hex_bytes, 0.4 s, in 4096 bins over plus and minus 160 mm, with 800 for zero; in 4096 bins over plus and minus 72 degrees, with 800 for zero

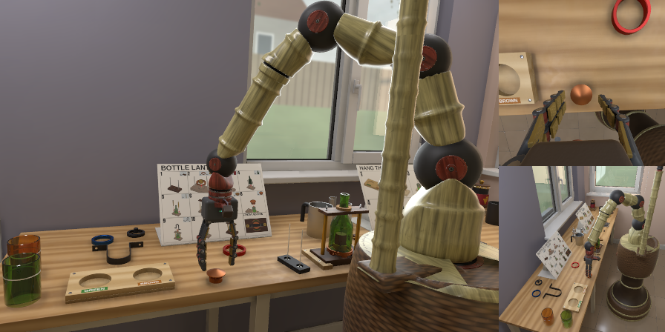R -67 423 928, 0 100 0, 93 0 36, 71. Base. Camera 486, 1 16 99, 100 -6 0

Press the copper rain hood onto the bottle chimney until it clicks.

80280994D800800800760800800800
